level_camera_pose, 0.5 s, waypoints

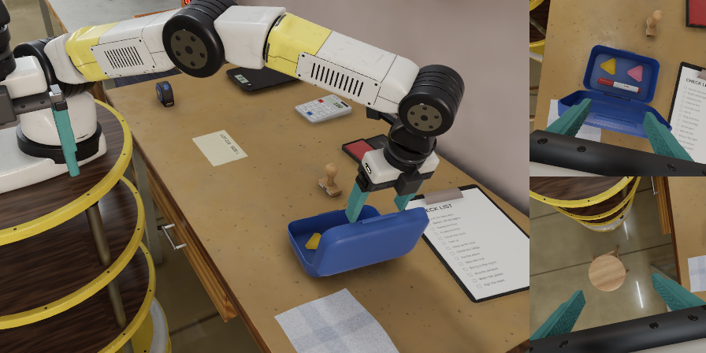R -300 387 506, 0 100 0, 88 0 48, 110. L 201 580 679, -10 96 27, 94 0 34, 86. Camera 776, 0 60 80, 100 -1 0
R425597377500600500588500548110 L550645420490596527594500534086

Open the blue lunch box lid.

L547648427496598519584493553046
